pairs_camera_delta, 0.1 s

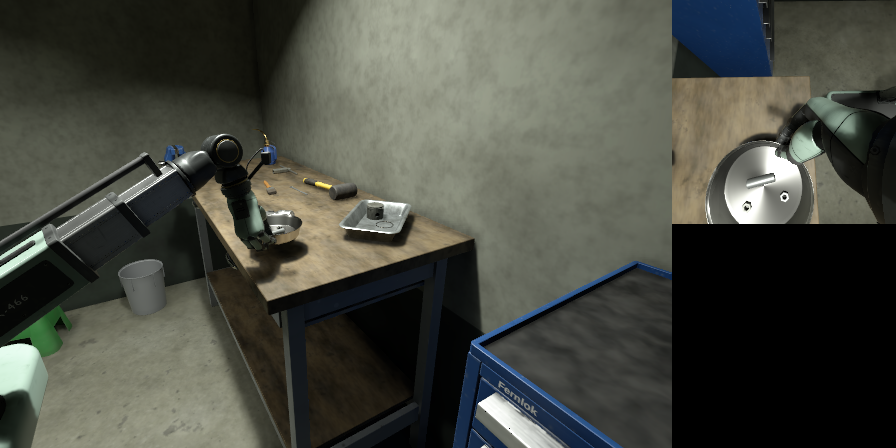R -160 34 849, 26 47 84, 12 85 -51, 0, tips 16 42 124, 22 53 125, 4 54 125, -13 49 121. Camera 1041, -1 -93 -37

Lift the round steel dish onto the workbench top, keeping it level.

position x=+46 y=+5 z=+10 rotation rx=-0.5 ry=+0.0 rz=+0.0 thumb thumb_x=+4 thumb_y=+28 thumb_z=-14 index index_x=-2 index_y=-15 index_z=-7 middle middle_x=+1 middle_y=-10 middle_z=-5 ring ring_x=+1 ring_y=-3 ring_z=-1
